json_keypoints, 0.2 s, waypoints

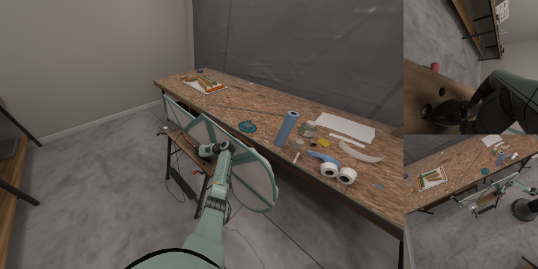R 670 -412 805, 56 -33 -76, 50 87 -1, 16, tips 19 32 149, 20 81 150, 8 53 82, -13 48 75. Base. Head -31 40. Camera 103 -44 1558, 65 -39 -65, -52 -86 0
{"arm": {"points": [603.1, -372.8, 896.4, 661.5, -427.8, 805.4, 679.4, -396.6, 805.1], "thumb": [19.5, 32.1, 148.5], "index": [20.0, 81.4, 149.9], "middle": [8.4, 52.8, 82.0], "ring": [-13.3, 48.3, 75.1]}, "base": [0.0, 0.0, 0.000], "head": [-0.542, 0.704]}

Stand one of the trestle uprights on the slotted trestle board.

{"arm": {"points": [602.3, -372.3, 897.4, 660.6, -427.6, 806.5, 678.7, -396.0, 806.1], "thumb": [19.6, 31.9, 148.6], "index": [20.2, 81.0, 149.4], "middle": [7.4, 52.6, 88.3], "ring": [-13.4, 48.6, 78.6]}, "head": [-0.543, 0.704]}
